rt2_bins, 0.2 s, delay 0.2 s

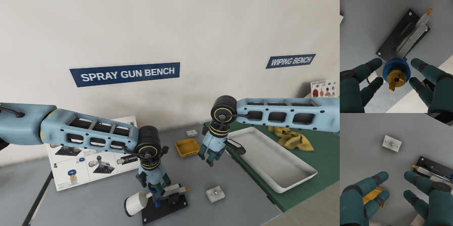R 422 -185 238, 0 0 -100, -60 80 0, 24, tips 19 -20 131, 19 20 131, -19 20 131, -19 -20 131. L 363 37 180, -1 0 -100, -59 -80 0, 45, tips 19 31 131, 19 -30 131, -19 -31 131, -19 31 131. Base. Camera 143 -7 634, 84 -6 -54, -7 -100 0

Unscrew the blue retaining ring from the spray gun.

0 128 128 128 128 128 128 201 128 128 128 128 128 128 128 128 128 128 128 128 128 128 128 128 128 128 153 128 128 128 128 128 128 128 128 128 128 128 128 128 128 128
